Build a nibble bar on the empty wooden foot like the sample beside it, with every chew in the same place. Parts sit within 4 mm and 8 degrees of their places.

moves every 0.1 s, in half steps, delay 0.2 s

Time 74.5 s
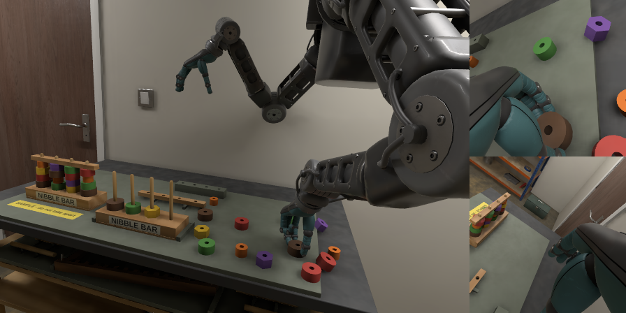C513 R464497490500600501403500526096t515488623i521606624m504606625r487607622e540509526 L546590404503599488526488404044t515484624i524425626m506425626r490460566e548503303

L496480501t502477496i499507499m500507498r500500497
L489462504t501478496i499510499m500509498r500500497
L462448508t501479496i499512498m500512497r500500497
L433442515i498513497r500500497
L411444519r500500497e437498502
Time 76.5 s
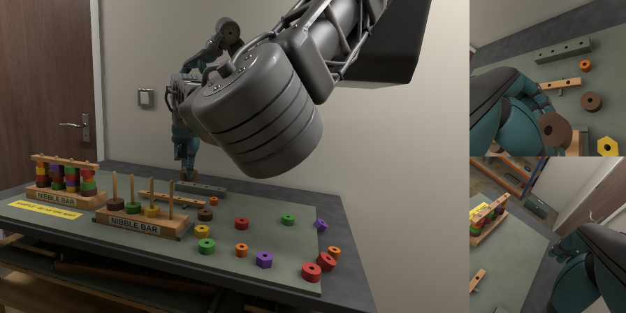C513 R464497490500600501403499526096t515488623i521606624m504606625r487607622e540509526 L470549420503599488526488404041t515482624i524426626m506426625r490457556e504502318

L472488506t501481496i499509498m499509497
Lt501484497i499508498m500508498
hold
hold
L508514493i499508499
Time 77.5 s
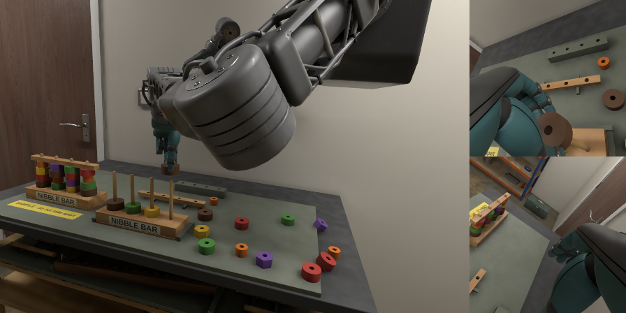C513 R464497490500600500403500526096t515488623i521606624m504606625r487607622e540509526 L460548421503599489525488404041t515482624i524426626m506426626r490457556e500502321

L500534500t501483497
L502542499t502481497i498510499m500510498
L504564499t502479495i498511498m500511497
L504582499t502478495
L504590499t501485497i499508498m500508498
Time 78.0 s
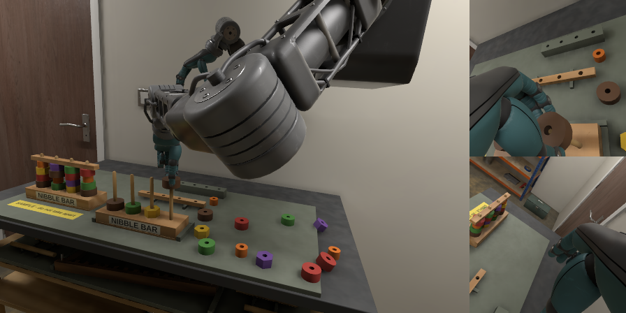C513 R464497490500600501403500526096t515488623i521606624m504606625r487607622e540509526 L461557420504599489525488404041t515482624i524426625m506426625r490457556e503504322

L503582497t501488498i499507499m500507498
L501562497t500496500i500502500m500502500
L502540499t500501500i500499500m500499500
L502520499t500503500i500497500m500497500
Lt500504500i500495500m500495500
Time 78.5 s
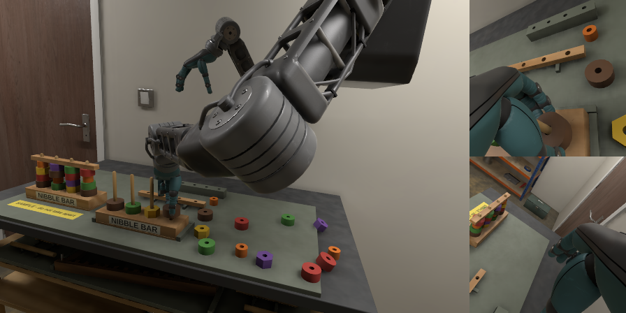C513 R464497490500600501403500526096t515488623i521606624m504606625r487607622e540509526 L461578420504599489525488404042t515482624i524426626m506425626r490457556e507509325

Lt500507500i500492500m500492500r500502504
Lt500505500i500494500m500494500r500501505
Lm500497500r500501505
L499492498r500501505
L499474498r500501505
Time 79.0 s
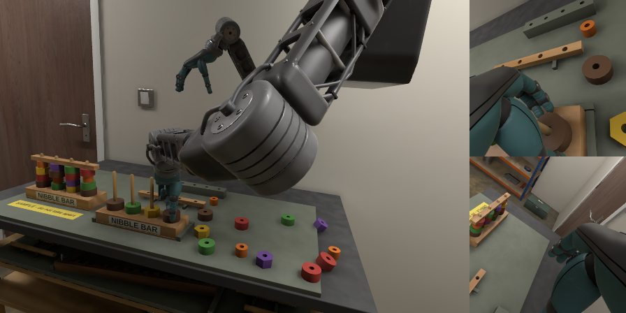C513 R464497490500600501403500526096t515488623i521606624m504606625r487607622e540509526 L462580420503599489525489404057t515489624i524417626m506417626r490458559e507510325

L498448501
L499422503
L513414506t500497500i500501500m500502500
L538424509502500499500t501490500i500505500m500505499r500500499
L564460517504500500500t500496500i500502500m500502499r500501500
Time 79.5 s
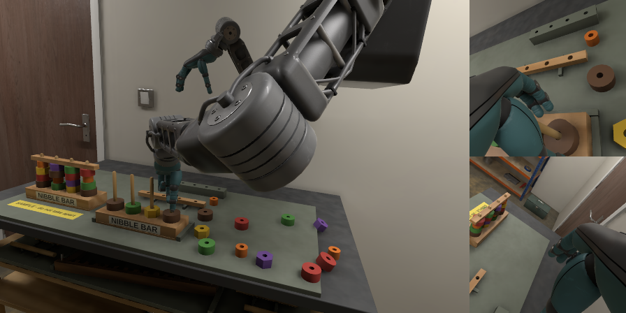C513 R464497490500600501403500526096t515488623i521606624m504606625r487607622e540509526 L462570420503599489525489404058t515490624i524417626m506416626r490459566e506508323

L582508518504500500500t501489499i499506500m500506499r500500498
L591540521506500500500t500503500i500500499m500500501r500500501
L592550523507500502500i500499500m500499501
L592550523507500502500
L590550524505500502500
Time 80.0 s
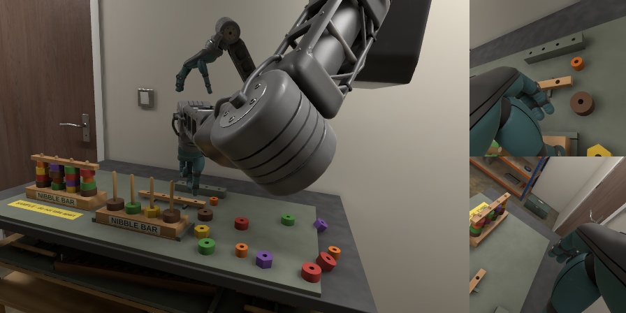C513 R464497490500600501403500526096t515488623i521606624m504606625r487607622e540509526 L478564424503600492526492404043t516481624i523422625m506422625r490460565e511508320

L589550522505500502500
L588548523507500502500
L575540519
L554530514504500500500
L531518508
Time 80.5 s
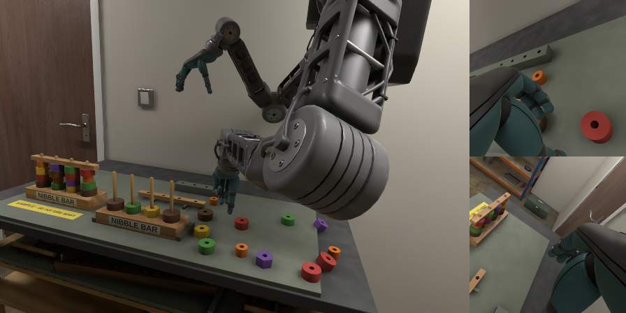C513 R464497490500600501403500526096t515488623i521606624m504606625r487607622e540509526 L501577430501600498526498403051t515486624i524420626m506420626r490460566e525515321

L514510503
hold
hold
hold
hold
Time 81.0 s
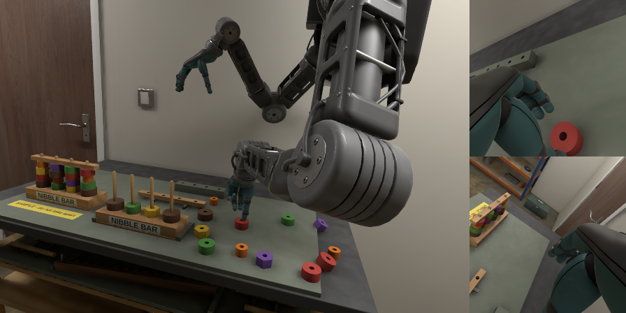C513 R464497490500600501403500526096t515488623i521606624m504606625r487607622e540509526 L509582433501600500526500403051t515486624i524420626m506420626r490460566e531517322

L504516499
L510532498t500495500i500505500m500506500
L511540500
L504538500t500495500i500505500m500506500
L500524500t500496500i500506500m500506500
Lt500496500i500506500m500506500
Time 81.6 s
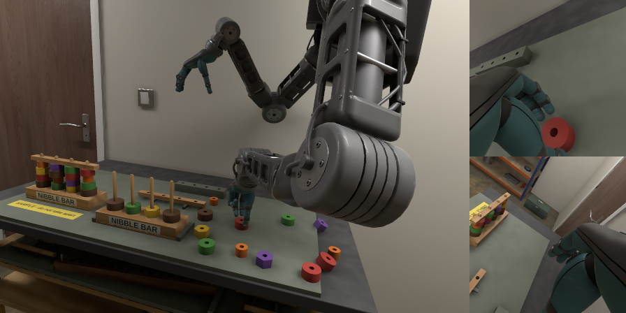C513 R464497490500600501403500526096t515488623i521606624m504606625r487607622e540509526 L511587432501600500526499403044t515483624i524423626m506424626r490460566e532518323

Lt500496500i500506500m500503500
Lt500497499i500502499m500502499
L497498499t501488498i499505499m500506498r500500498
L485486499t501480496i499508498m500509497r500500497
L466470500t501481496i499509498m500509497r500500497
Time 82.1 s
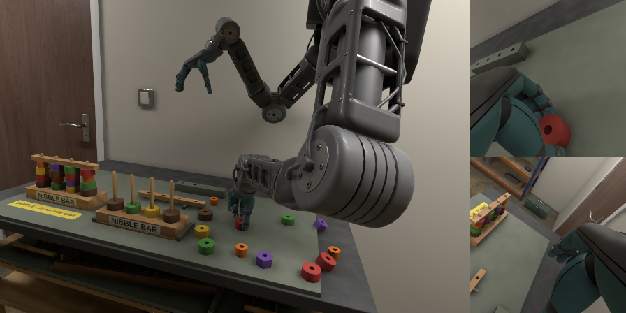C513 R464497490500600501403500526096t515488623i521606624m504606625r487607622e540509526 L511590432501600500526499403037t515481625i524429626m506429626r490460566e533519324

L441448501t501481496i499510498m500510497r500500497
L423434501r500500497
L413424503r500500497
L412422503
L412422503r500499497
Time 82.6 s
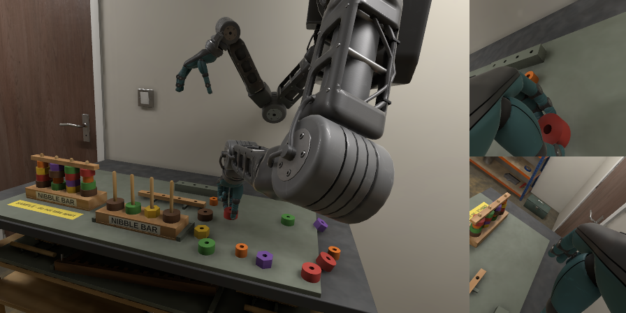C513 R464497490500600501403500526096t515488623i521606624m504606625r487607622e540509526 L500581432500600500526500403034t515479624i524430625m506430625r490459561e525516323

L409422502
L406426501
L404430502r500499498
L401438503499500498500
L394446503
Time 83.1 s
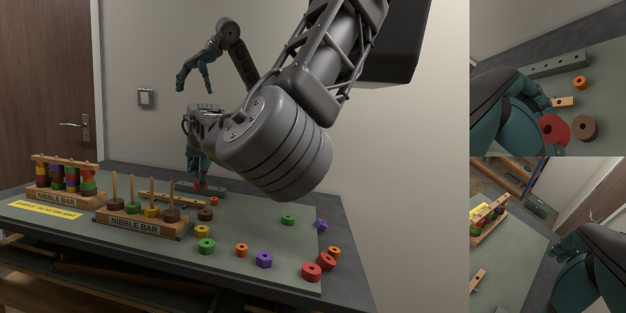C513 R464497490500600501403499526096t515488623i521606624m504606625r487607622e540509526 L476560433501600500526500403034t515479625i524430625m506430625r490458558e509510324

L390454503
L387464502t502480495i499510498m500510497r500499500
L386474503t502477494i498511497m500511496
L383482501
L383490501
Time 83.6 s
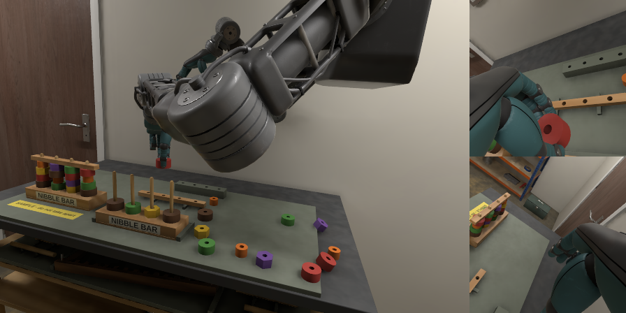C513 R464497490500600501403499526096t515488623i521606624m504606625r487607622e540509526 L449547433502600500526499403034t515479624i524430626m506430626r490457556e495505332

L389496501
L411498502
L439500502
L468500501
hold
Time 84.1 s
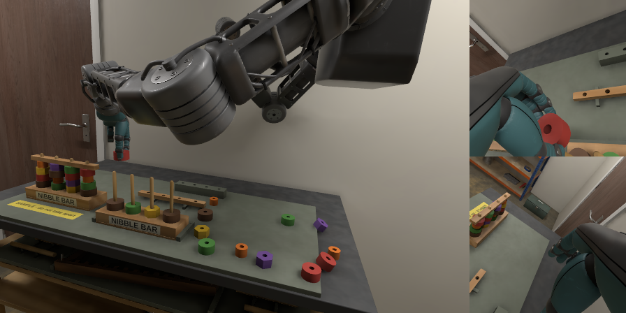C513 R464497490500600501403499526096t515488623i521606624m504606625r487607622e540509526 L420544434502600500526499403034t516479624i524430625m506430625r490457556e484500345

hold
hold
L503518492
L508534486
L508542488
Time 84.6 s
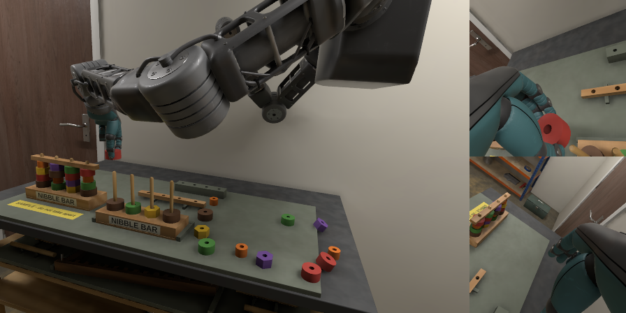C513 R464497490500600501403500526096t515488623i521606624m504606625r487607622e540509526 L416544434502600500526499403034t516479624i524430625m506430625r490457556e482499347

L502538495
L502534499
L502532499
L500544500
L500560500
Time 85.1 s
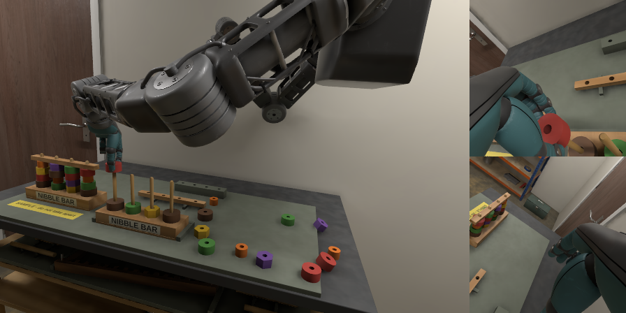C513 R464497490500600501403500526096t515488623i521606624m504606625r487607622e540509526 L418553432502600500526499403034t516479624i524430625m506430625r490457556e485502346

L503578501
L502582499t501483496i499509498m500508497
L500568500t500494499i500503499m500503499
L500546500t500501500i500499500m500499500
L500522500t500503500i500497500m500497500
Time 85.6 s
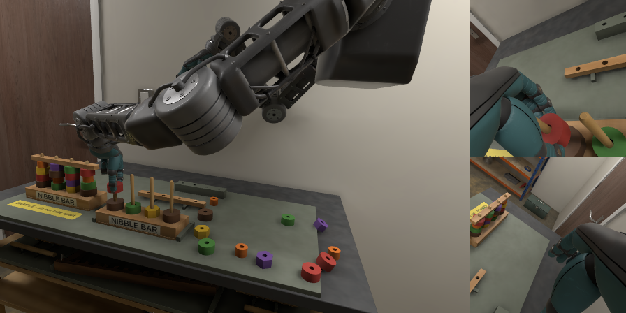C513 R464497490500600501403500526096t515488623i521606624m504606625r487607622e540509526 L418570432502600500526499403034t515479624i524430625m506430625r490457556e487506351

Lt500504500i500495500m500495500
Lt500508500i500491500m500489500r500502504
Lt500505500i500493500m500492500r500501505
Lt500502500m500496500r500501505
L500486500r500501505
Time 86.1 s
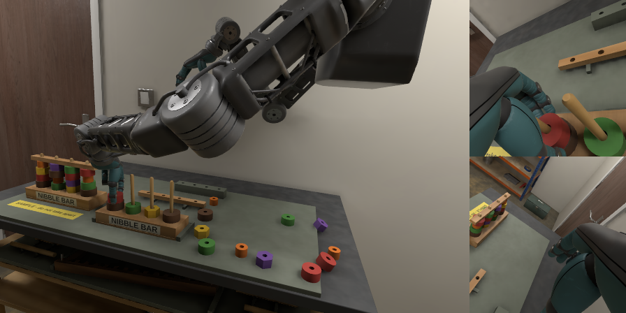C513 R464497490500600501403500526096t515488623i521606624m504606625r487607622e540509526 L418576432502600500526499403046t515485625i524423625m506423626r490457557e488507353

L500466500r500501504
L498436501r500501503
L500408500t500498500i500501500m500502500r500501502e484474468
L514396508t500495500i500505500m500505500
L537402520t500495500m500505500
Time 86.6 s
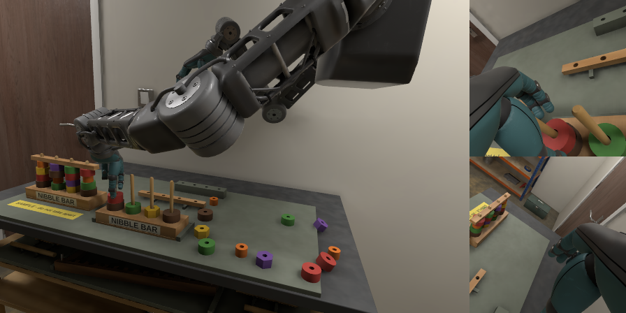C513 R464497490500600501403500526096t515488623i521606624m504606625r487607622e540509526 L418569432501600500526499403052t515487625i524420625m506419626r490459565e488506351

L565436537t500499500i500501500m500501500
L587474549t500494499i500503500m500503499r500500499
L600510554t499500500i500501500m500501500r500499500
L600530556t500492499i499505499m500505499r500500499
L595544554t500499500i500501500m500501500r500500501
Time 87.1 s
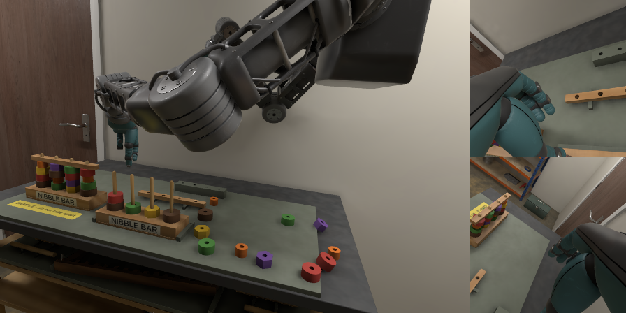C513 R464497490500600500403500526096t515488623i521606624m504606625r487607622e540509526 L430550438501600500526499403043t515482624i524424625m506424625r490460566e487504344

L593550553500500500500t500501500
L593556553
L590558552501500502500m500499500
L589560550
L587560550
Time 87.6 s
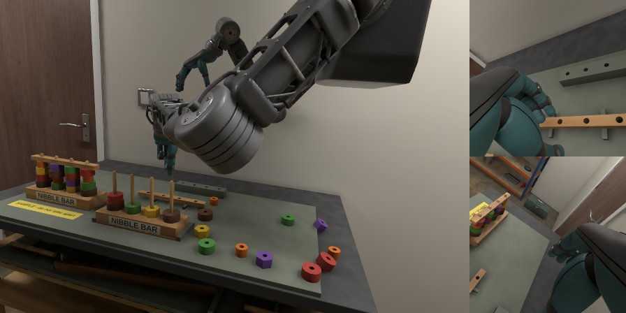C513 R464497490500600501403500526096t515488623i521606624m504606625r487607622e540509526 L455561453501600499526499403038t515480624i524426625m506426625r490460566e496512348

L587560549
L584560547
L573550541
L555538533
L532522518
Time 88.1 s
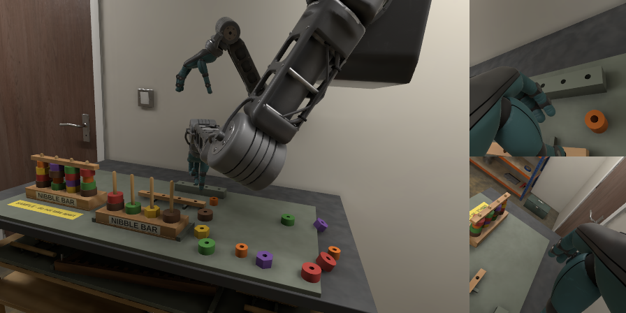C513 R464497490500600501403500526096t515488623i521606624m504606625r487607622e540509526 L477577466501600499526499403039t515480624i524426625m506426625r490460566e507521356

L513510506
hold
hold
hold
hold
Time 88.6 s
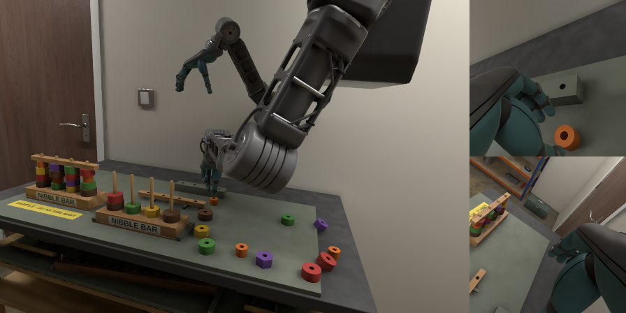C513 R464497490500600501403500526096t515488623i521606624m504606625r487607622e540509526 L485582470501600499526499403039t515480624i524426625m506426625r490460566e511524360

hold
L498500501
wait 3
L508516499
L515532499t500495500i500505500m500504500
L513540500
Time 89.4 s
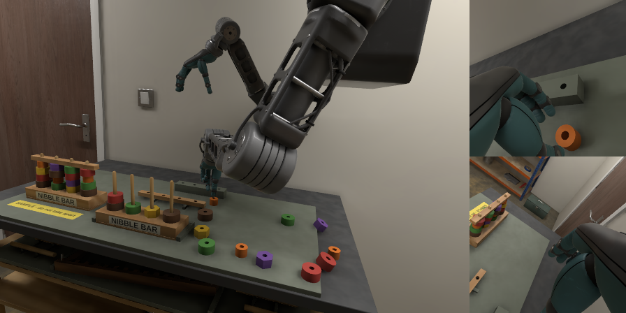C513 R464497490500600501403500526096t515488623i521606624m504606625r487607622e540509526 L485582470501600500526499403039t515480624i524426625m506426625r490460566e511524360

L504538500501500502500i500505500m500504500
L502524499t500496500i500505500m500504500
Li500505500m500504500
Lt500496500i500505500m500504500
Lt500501500i499500500m500504500
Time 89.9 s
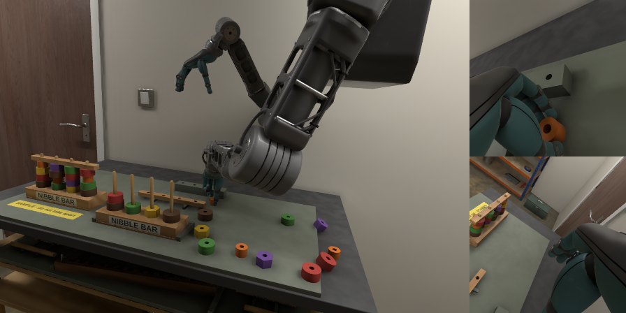C513 R464497490500600501403500526096t515488623i521606624m504606625r487607622e540509526 L487590470500600500526500403027t515475624i524433625m506432625r490460566e514525361

Li500499500m500504500
Lt501494499i499504499m500501500
L500496500t501485497i499508498m500503498r500500497
L500486500
L497474499t501485496i499508498m500505498r500500497
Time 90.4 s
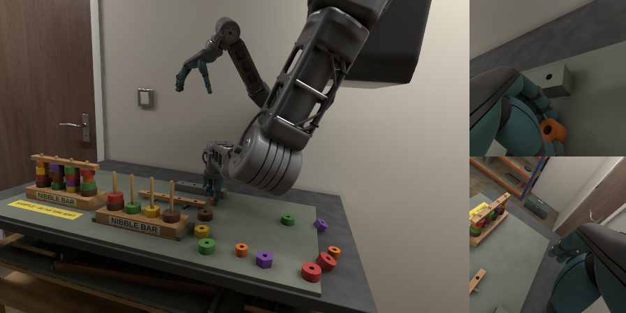C513 R464497490500600501403500526096t515488623i521606624m504606625r487607622e540509526 L487590470500600500526500403024t515475624i524435626m506435625r490460566e514525361

L483456489t501485496i499509498m500506498r500500497
L465442475r500500497
L444438459t501485496i499510497m500507498r500500497
L429442448r500500497
L423446443t502484495
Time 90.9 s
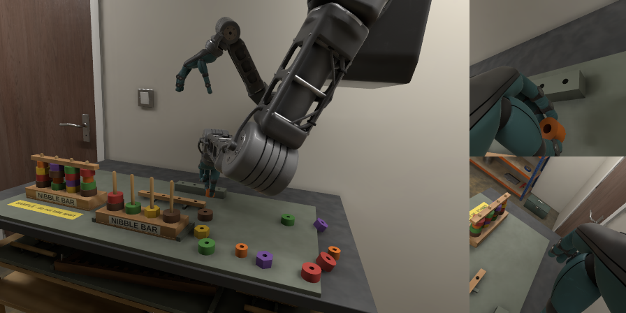C513 R464497490500600501403500526096t515488623i521606624m504606625r487607622e540509526 L482580467500600500526500403022t515473624i524435626m506435625r490460561e511524358

L421448442m500507497r500499498
L422448442r500499498
L422448442
L421446444
L421446444r500499499
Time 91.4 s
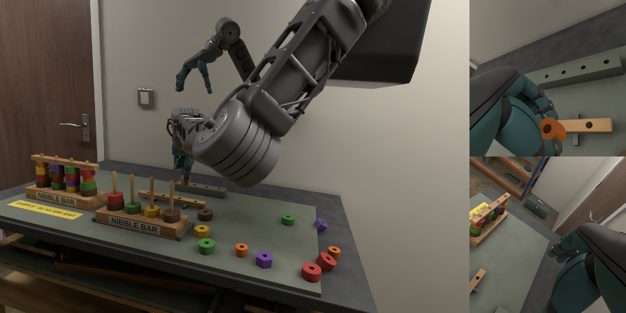C513 R464497490500600500403500526096t515488623i521606624m504606625r487607622e540509526 L463566452500600500526500403022t515473624i525436625m506435625r490459557e501516346

L423448443
L423448443
L424448445499500498500
L429452448
L444462459
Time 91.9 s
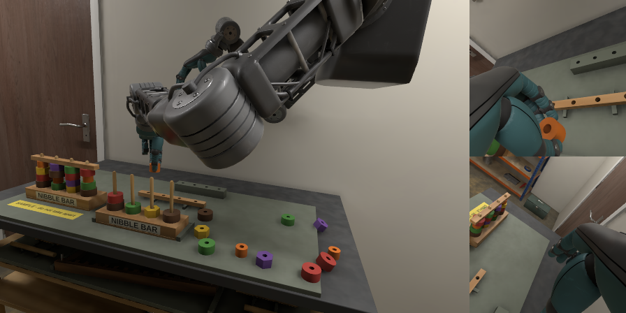C513 R464497490500600500403500526096t515488623i521606624m504606625r487607622e540509526 L442552437500600500526500403022t515473624i525436625m506435625r490458556e493507337

L461474470
L479486484
hold
hold
hold
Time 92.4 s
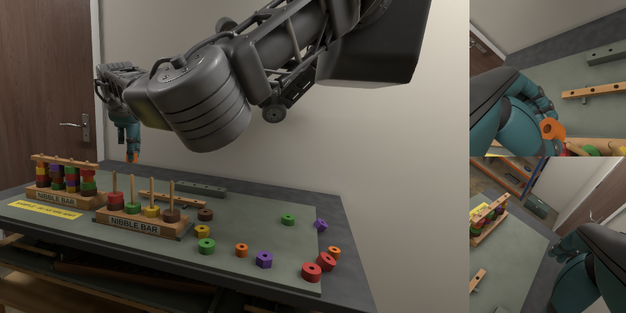C513 R464497490500600501403500526096t515488623i521606624m504606625r487607622e540509526 L431544429501600500526500403022t515473624i525436625m506435625r490458556e489501334

hold
hold
hold
L503502501
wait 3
L498516494502500499500
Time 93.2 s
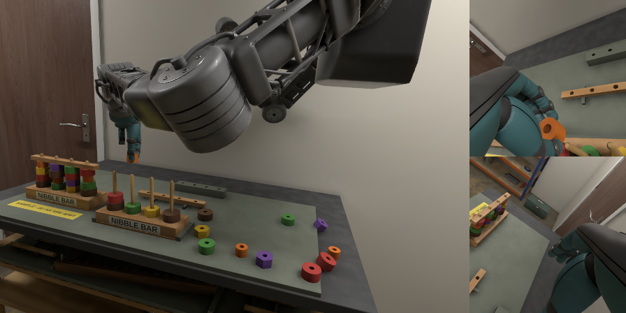C513 R464497490500600501403500526096t515488623i521606624m504606625r487607622e540509526 L432544429501600500526500403022t515473624i525436625m506435625r490458556e489501334

L497534493503500497500
L499542492
L499538498
L499534498
L500534500
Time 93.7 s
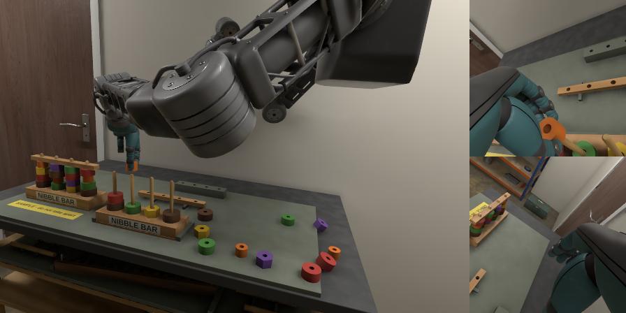C513 R464497490500600501403500526096t515488623i521606624m504606625r487607622e540509526 L432551428502600501526501403022t515473624i525436625m506435625r490458556e491502334

L502544499
L503560501
L504576500
L504582500t501488497i498507498m500505498r500499500
L503566501t500496499i499502499m500502499
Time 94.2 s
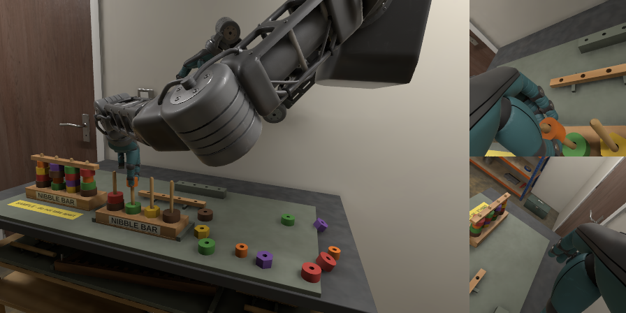C513 R464497490500600501403500526096t515488623i521606624m504606625r487607622e540509526 L432563428502600501526501403022t515473624i525436625m506435625r490458556e493505336

L503544501t500501500i500499500m500499500r500501500
L500522500t500503500i501497500m500497500r500501500
Lt500504500i500495500m500495500
Lt500508500i500491500m500492500r500501504
L500498500t500505500i499493500r500501505
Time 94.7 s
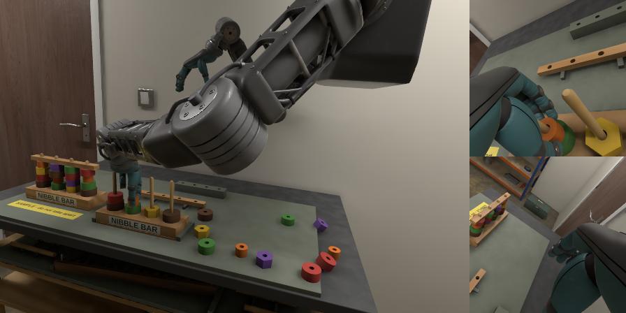C513 R464497490500600501403500526096t515488623i521606624m504606625r487607622e540509526 L432576428502600501526500403027t515476624i525434625m506433625r490458556e495509340

Lr500501505
Lr500501506
hold
L499498498r500500503
hold
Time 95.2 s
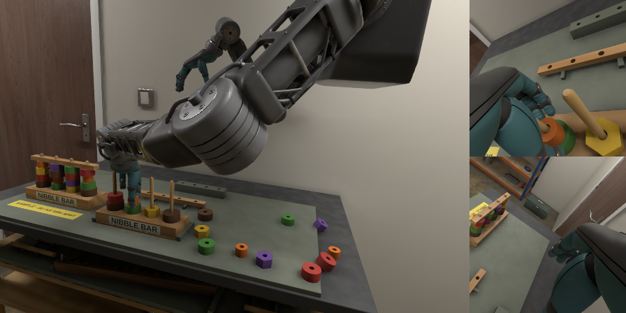C513 R464497490500600501403500526096t515488623i521606624m504606625r487607622e540509526 L432576428502600501526501403041t515481624i524426625m506425625r490460564e495509340

Lr500500501
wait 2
L500480500
L500458500e490484485
L498428501
L504410499t500503500i500497500m500497500
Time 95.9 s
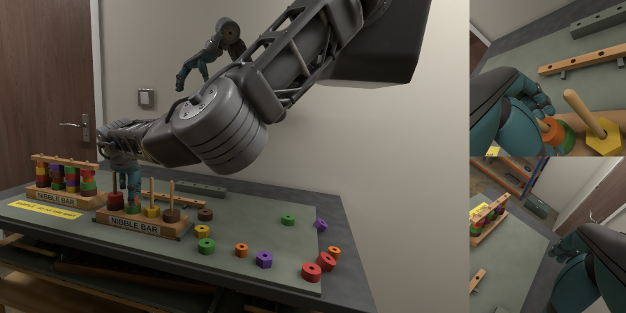C513 R464497490500600501403500526096t515488623i521606624m504606625r487607622e540509526 L433574427502600501526500403041t515481624i524426625m506425625r490460566e495509339

L526406490
L551418477
L579452466
L594480460
L603498457500500500500
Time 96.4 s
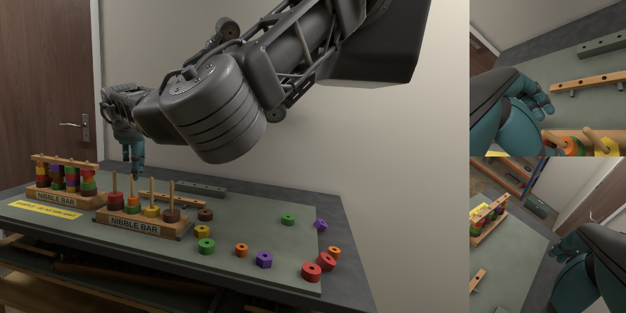C513 R464497490500600500403500526096t515488623i521606624m504606625r487607622e540509526 L437553425501600501526501403046t515484624i524423625m506423625r490460566e494503329

L603502455
L603506455
L603512455
L601520456
L600528458
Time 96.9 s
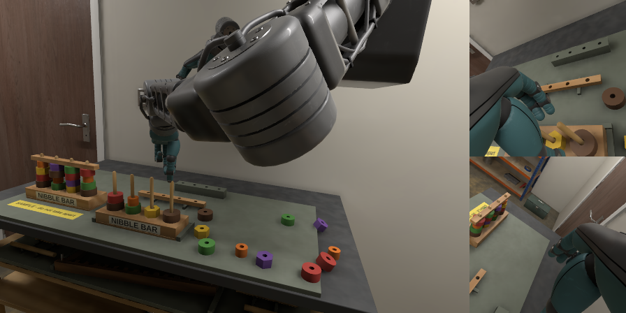C513 R464497490500600500403500526096t515488623i521606624m504606625r487607622e540509526 L463551414501600501526501403046t515484624i524423625m506422625r490460566e507497310

L598536459
L596542460498500501500
L591550459
L588554462
L587560463
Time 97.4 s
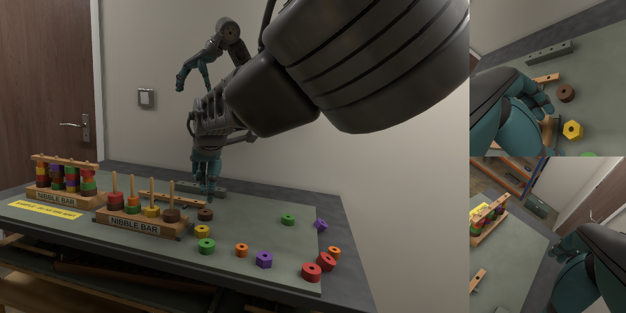C513 R464497490500600500403500526096t515488623i521606624m504606625r487607622e540509526 L489559403500600500526500403046t515484624i524423625m506422625r490460566e520486297

L585562464
L583564465
L577560467
L563548474500502500500
L544532481
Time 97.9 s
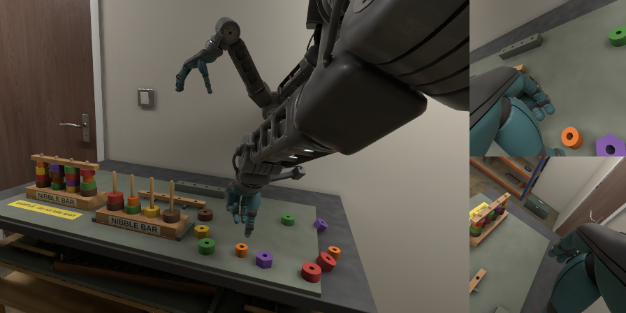C513 R464497490500600500403500526096t515488623i521606624m504606625r487607622e540509526 L512574394500600500526500403046t515484624i524423625m506422625r490460566e531483292

L520516490
hold
hold
L500500500
L502504499
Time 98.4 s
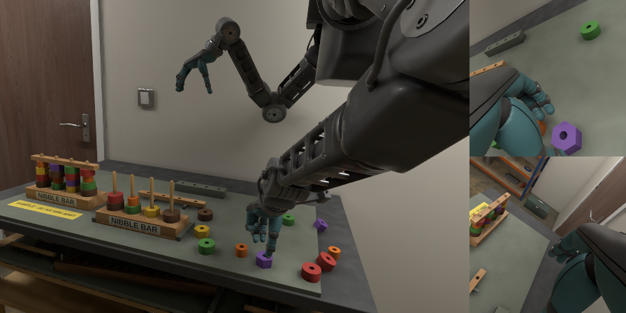C513 R464497490500600501403500526096t515488623i521606624m504606625r487607622e540509526 L522582390500600500525500403046t515484624i524423625m506422625r490460566e537484292

L504518500
L509532501t500494500i500505500m500504500
L507540502
L504538500i500505500m500504500
L501524502t500496500i500505500m500504500
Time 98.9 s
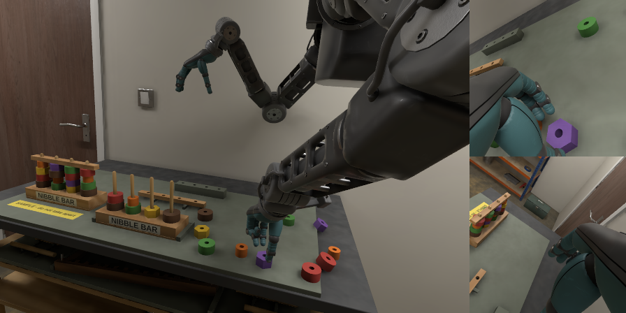C513 R464497490500600501403500526096t515488623i521606624m504606625r487607622e540509526 L522585390500600500525500403044t515483624i524424625m506423625r490460566e538486293

Li500505500m500504500
Lt500502500i500501500m500504500
Lt501497500i500502500m500501500
L500496500t501487498i499506499m500503499r500500498
L498480501t502479495i499510497m500506497r500500497
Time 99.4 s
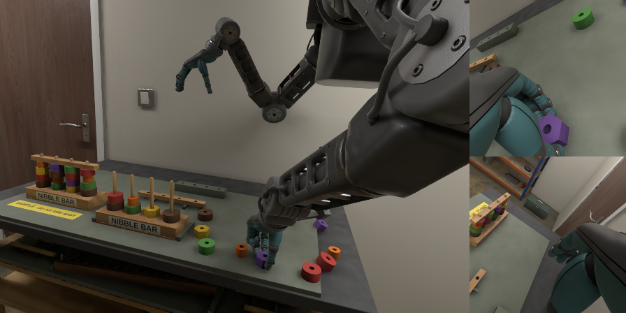C513 R464497490500600501403500526096t515488623i521606624m504606625r487607622e540509526 L523591390500600500525500403034t514479624i524430626m506429625r490460566e540489294

L491462504t502479494i499511497m500509497r500500497
L467446515t502478494i498513497m499510497r500500497
L442438526t502479494i498513497r500500497
L424438535500498500500r500500497
L416442538m500510497r500500497
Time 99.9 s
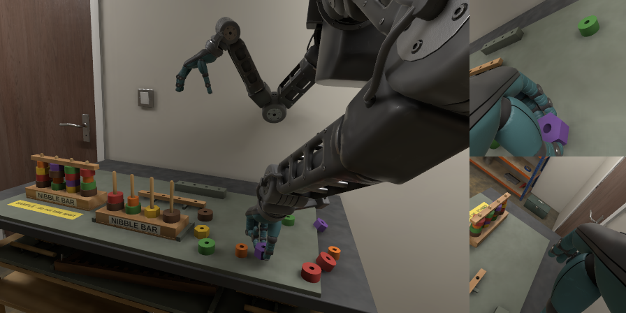C513 R464497490500600500403500526096t515488623i521606624m504606625r487607622e540509526 L520584391500600500525500403031t515476624i524431626m506429625r490460562e537486293

L412446539500498500500
L411446542500498500500r500499498
L411446542500498500500
L411446542500498500500
L410446540500498500500r500499499
